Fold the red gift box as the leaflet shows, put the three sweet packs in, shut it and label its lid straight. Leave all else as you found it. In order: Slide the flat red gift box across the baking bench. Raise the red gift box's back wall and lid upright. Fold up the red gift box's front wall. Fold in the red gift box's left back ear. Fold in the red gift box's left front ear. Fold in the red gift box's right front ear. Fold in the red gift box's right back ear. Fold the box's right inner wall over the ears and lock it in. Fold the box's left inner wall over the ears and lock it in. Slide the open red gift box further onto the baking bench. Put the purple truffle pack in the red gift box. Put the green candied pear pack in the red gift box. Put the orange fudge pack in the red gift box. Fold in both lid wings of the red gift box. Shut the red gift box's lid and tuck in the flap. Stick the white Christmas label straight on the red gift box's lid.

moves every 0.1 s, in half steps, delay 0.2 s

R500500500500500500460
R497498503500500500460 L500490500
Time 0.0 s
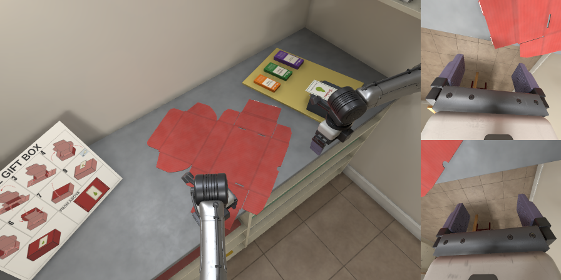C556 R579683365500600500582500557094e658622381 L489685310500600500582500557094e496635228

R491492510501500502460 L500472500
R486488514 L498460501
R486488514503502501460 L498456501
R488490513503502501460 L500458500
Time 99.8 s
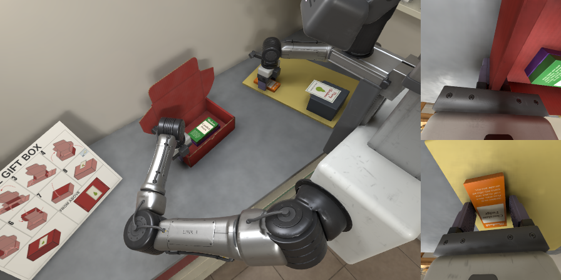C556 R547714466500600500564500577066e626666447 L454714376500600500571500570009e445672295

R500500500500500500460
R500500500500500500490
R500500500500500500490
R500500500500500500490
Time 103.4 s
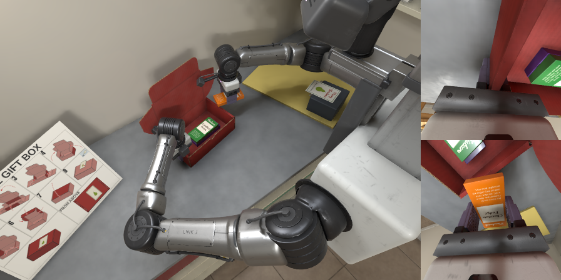C556 R501689424500600500463500593051e580657440 L454714376500600500571500570009e445672295

R421510432500466500500
R425520437500468500500
R437532447501474502500
R459556466501484502500
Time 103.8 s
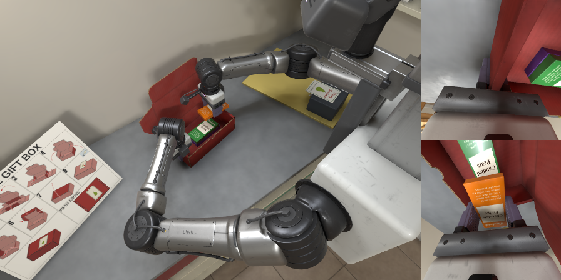C556 R485691411500600500441500581051e564655430 L454714376500600500571500570009e445672295

R482574486500492500500
R497572497
R500550500
R500524500
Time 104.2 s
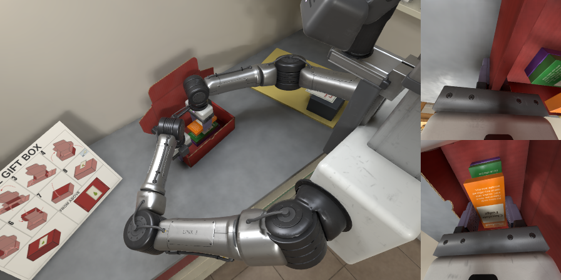C556 R476701403500600500430500572051e555659421 L454714376500600500571500570009e445672295

R501508502
R501506502500500500500
hold
R500500500 L500500500
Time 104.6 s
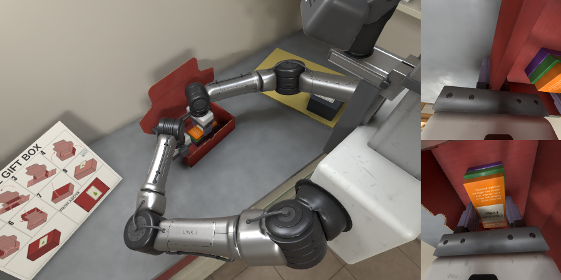C556 R475707403500600500430500572051e555662420 L454714376500600500571500570009e445672295

hold
hold
hold
L500500500500500500510
L500500500500500500504
R500500500500500500514 L500500500500500500517
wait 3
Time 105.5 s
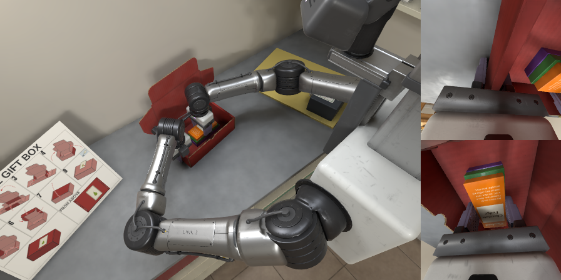C556 R475707403500600500430500572051e555662420 L454714376500600500571500570019e445672295

hold
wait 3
L500498500
R500494500e500494500 L500494500e500494500
R500484500e500484500 L500486500e500484500
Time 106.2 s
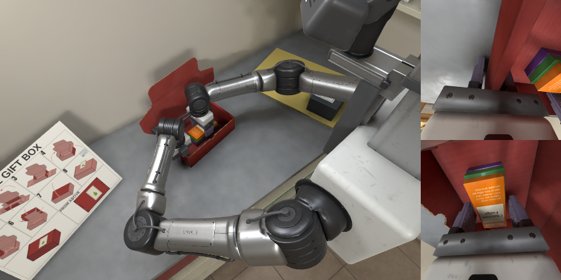C556 R475707403500600500430500572065e555662420 L454714376500600500571500570026e445672295

R500474500e500474500 L500476500e500474500
R500468500e500468500 L500468500e500466500
R500460500e500460500 L500460500e500460500
R500452500e501454502 L500452500e500456500
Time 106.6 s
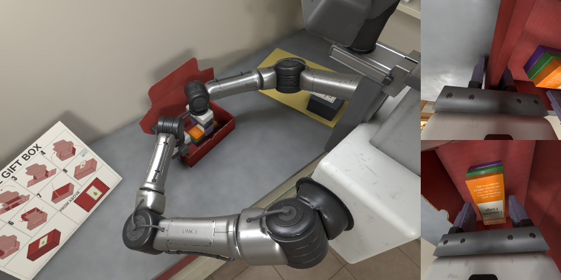C556 R475704403500600500430500572065e555659420 L454711376500600500571500570026e445669295

R501444502e501450502 L500444500e498452501
R501448502e501452502 L500446500e498452501
R500454500e500456500 L500454500e500456500
R499460498e499458498 L500458500e501458502
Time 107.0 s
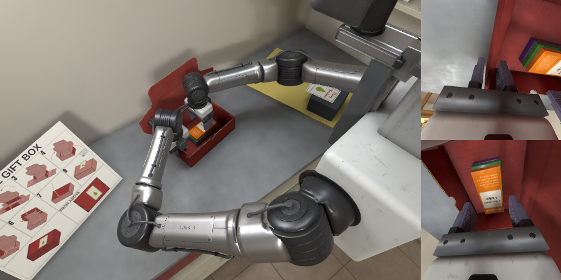C556 R475695403500600500430500572065e555650421 L454702376500600500571500570026e445660295

R500458500e500458500 L500458500e501458502
R500456500e500456500 L501454502e501456502
R500454500e500454500 L500454500e500454500
R500454500e500454500 L500454500e500454500
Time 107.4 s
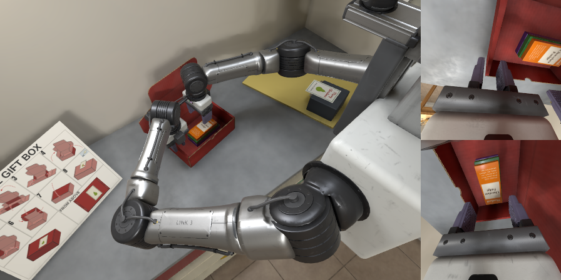C556 R475684403500600500430500572065e555638421 L454691376500600500571500570026e445648295

R500456500e500456500 L500458500e500456500
R500458500e500458500 L500458500e500458500
R500460500e500458500 L500460500e500458500
R500458500e500458500 L500456500e500456500
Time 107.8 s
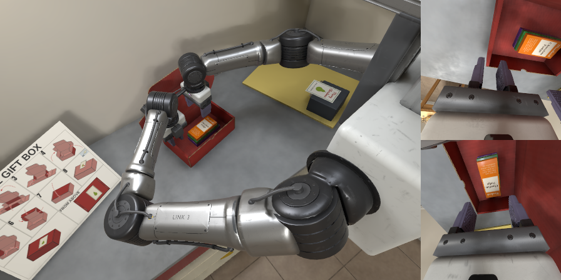C556 R475675403500600500430500572065e555629421 L454682376500600500571500570026e445639295

R500458500e500456500 L500458500e500456500
R500456500e500456500 L500454500e500456500
R500458500e500458500 L500458500e500458500
R500460500e500460500 L500460500e500458500
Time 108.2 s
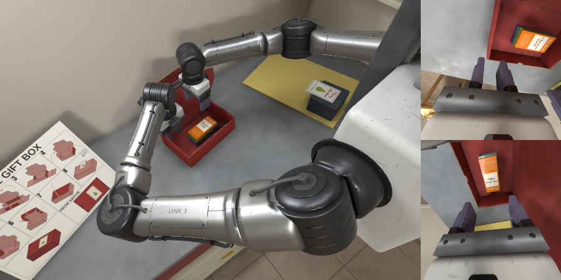C556 R475667403500600500430500572065e555622421 L454674376500600500571500570026e445632295

R500458500e500458500 L500460500e500458500
R500456500e500458500 L500458500e500458500
R500456500e500458500 L500458500e500458500
R500460500e500458500 L500458500e500458500
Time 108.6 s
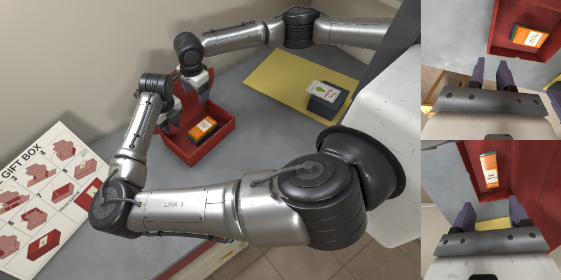C556 R475658403500600500430500572065e555614421 L455665376500600500571500570026e445624295

R500460500e500458500 L500458500e500458500
R500458500e500458500 L498458501e500458500
R500456500e500458500 L500458500e500458500
R500458500e500458500 L500458500e500458500
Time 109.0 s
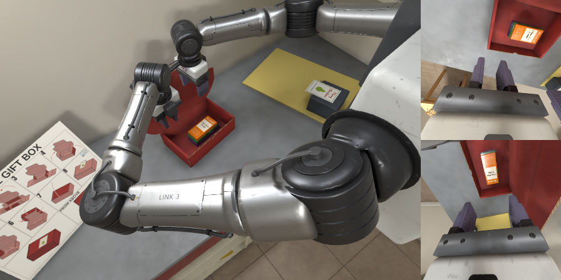C556 R475648403500600500430500572065e555603421 L454655376500600500571500570026e445613295

R500460500e500458500 L500460500e500460500
R500464500e500462500 L500464500e502462499
R500470500e501464497 L500470500e502464499
R500480500e501474497 L500480500e502472499
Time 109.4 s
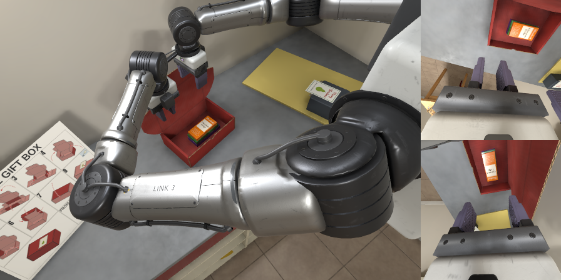C556 R475641403500600500430500572065e555596421 L454648376500600500571500570026e445606295

R500490500e502486499 L500490500
hold
hold
hold
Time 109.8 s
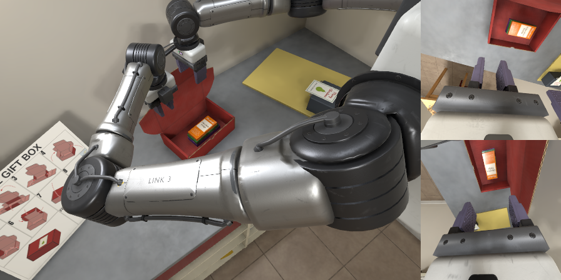C556 R475636403500600500430500572065e555591420 L454643376500600500571500570026e445601295

hold
hold
R521524526487506505495 L475516514501514497503
R543550550474510510490 L452532527504528494505
R558568570469510514500 L452536531506536493500
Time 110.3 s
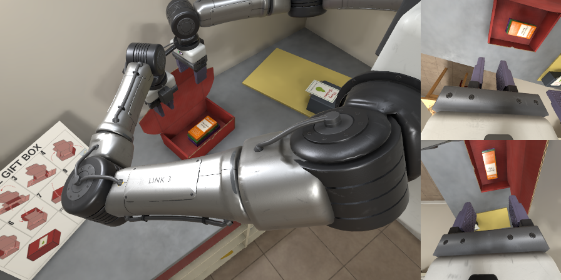C556 R475636403500600500430500572065e555591420 L454643376500600500571500570026e445601295

R555566565468506516485 L462528523506538498506
R553564566468504518500 L468522516506540500500
R553562566470502522486 L471520513506540500500
R553562566473500525500 L474516510504540499500
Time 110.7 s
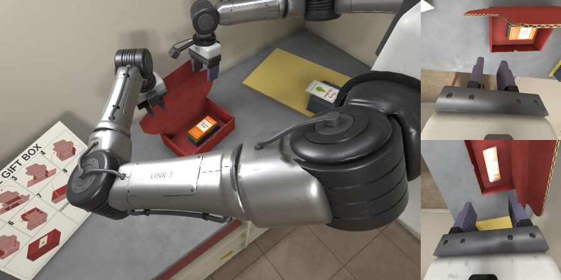C556 R485648415490598481434508575059e571601429 L446650381504600502585495552032e446601298

R553562566476498528496 L478516508504538499500
R548560565480496533500 L479514508504538500500
R546558564484496536497 L481514505505538502503
R527544565490496531500 L483512506505540502500
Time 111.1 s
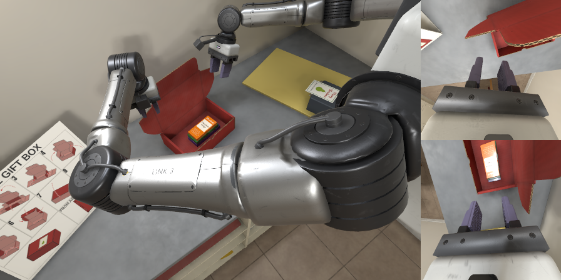C556 R496661428474589462432511573041e588612432 L440653383506600504596493526032e446601300

R504528567495498526500 L481512505504538500500
R470502567 L482510504504536500500
R448486567500500504500 L484508504504534500500
R451480546 L485508506505536502500
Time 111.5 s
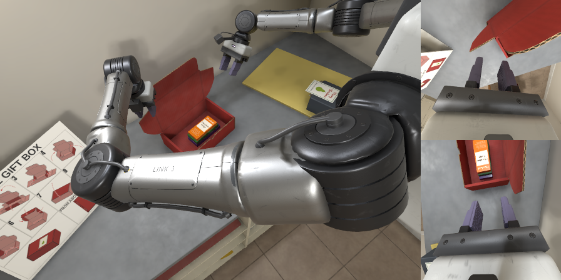C556 R501671444455577454429501570038e592617430 L436657385507600506600493495035e447601302

R477490519 L485508506507538502500
R497500503502500499500 L488512502505538502500
R500500500 L488512502505538502503
L486508503505538502500
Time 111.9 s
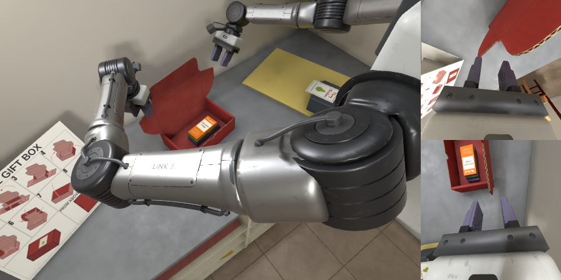C556 R495668452455576454429500570038e580611428 L433659386508599508595495469035e447601303

L488508502505538502500e498492505
L488508502505538502500
L485506501506538504500
L490506502505528502500
